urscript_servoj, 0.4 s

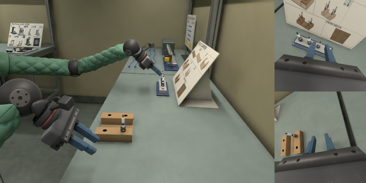R joints 58 38 -39 111 -132 85 46, 870 -176 98, 68 24 -69, 14 -97 -20, 30. L joints 68 50 -48 87 -139 76 40, 1009 489 112, 73 19 -66, 25 -97 0, 30. Torso joints 451. Base. Camera 1050 -592 430, -14 92 -38, 99 15 2
servoj([1.0117, 0.6573, -0.6794, 1.9372, -2.3114, 1.4920, 0.8019]) # right
rq_move(185) # right
servoj([1.1915, 0.8646, -0.8295, 1.5131, -2.4207, 1.3228, 0.6972]) # left
rq_move(185) # left
set_torso([0.451])
set_base([0.000, 0.000, 0.0000])

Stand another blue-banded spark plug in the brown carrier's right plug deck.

servoj([1.1801, 0.8531, -0.8348, 1.4834, -2.4312, 1.2933, 0.6910]) # left
set_base([0.000, 0.000, -0.0004])
